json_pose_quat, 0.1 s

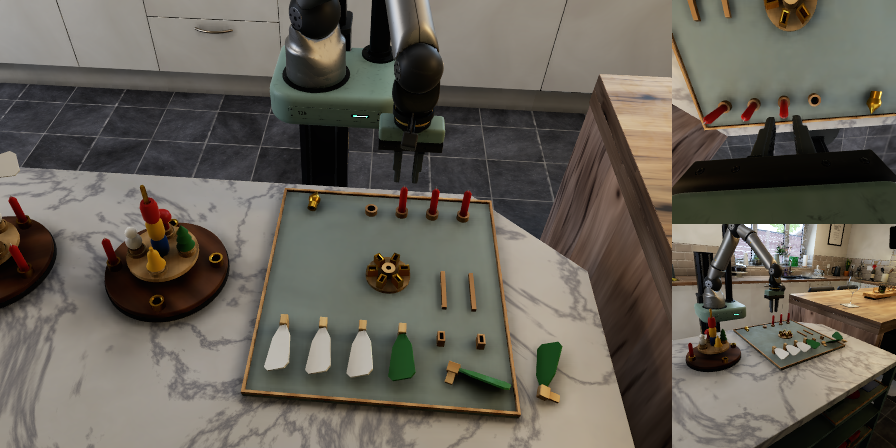R 463 218 971, 0 0 -100, 1 -100 0, 22. Base. Camera 1302 162 1699, -69 -6 -72, -9 100 0
{"arm": {"position": [0.463, 0.218, 0.971], "rotation": [0.000, 1.000, 0.005, 0.002], "gripper": 0.022}, "base": [0.000, 0.000, 0.000]}

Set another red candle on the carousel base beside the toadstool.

{"arm": {"position": [0.463, 0.218, 0.969], "rotation": [0.000, 1.000, 0.003, 0.002]}}
